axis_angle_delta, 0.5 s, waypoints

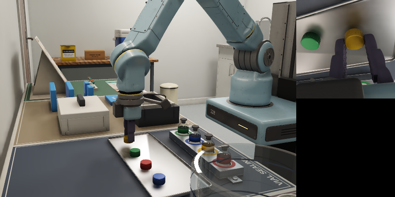R 577 182 34, 0 -1 -100, -1 -100 1, 24. Camera 778 872 308, -33 -91 -23, -94 34 1

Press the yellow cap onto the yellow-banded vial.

position: -11.7 10.1 5.0; rotation: -0.82 -0.56 0.15 0.1; gripper: 0.0
